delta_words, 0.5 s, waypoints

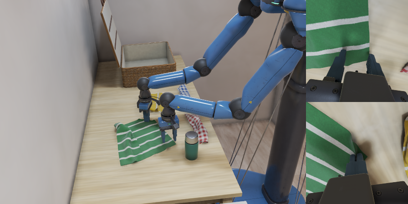R -89 912 1328, 0 100 0, 26 0 97, 3. L 27 892 1118, 0 100 0, 99 0 17, 46. Base. Camera 926, -3 52 86, 100 6 0

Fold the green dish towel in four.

R down 1 open 3 L left 1 down 19 away 1 ccw 3 B500500500
